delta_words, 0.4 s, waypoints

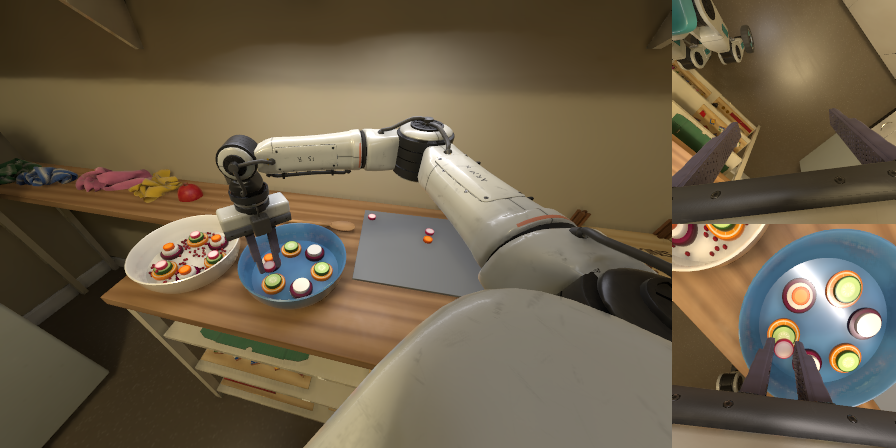R -159 400 362, 0 100 0, 85 0 53, 27. L -487 103 -221, 0 100 0, -73 0 -68, 128. Base. Head -43 38. Camera 1338, 0 61 79, 100 0 0

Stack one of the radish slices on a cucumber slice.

R down 31 away 1 tipaway 0 close 2 L right 0 B500500500 E500500
